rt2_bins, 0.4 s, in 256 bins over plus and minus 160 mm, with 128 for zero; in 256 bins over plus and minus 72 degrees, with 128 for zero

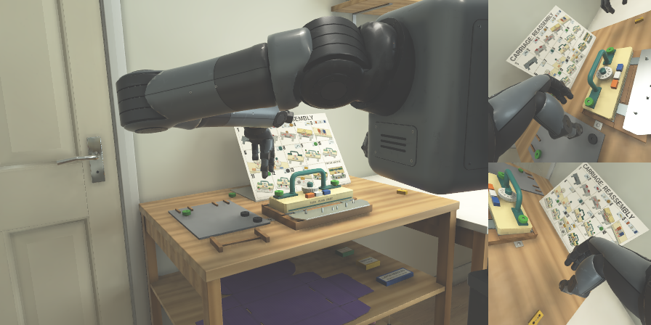R 699 -269 127, 0 -1 -100, 70 72 0, 31, tips 17 23 124, 26 70 125, 6 71 125, -13 40 66. L 571 167 145, 2 0 -100, -92 39 -1, 55, tips 17 -11 123, 27 -82 125, 6 -82 124, -13 -41 67. Base. Camera -413 467 356, 96 -23 -18, -24 -97 -4

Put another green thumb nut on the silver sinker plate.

0 128 128 128 128 128 128 172 128 128 128 128 128 128 128 128 128 128 128 128 128 128 128 128 128 128 108 128 128 128 128 128 128 128 128 128 128 128 128 191 128 128
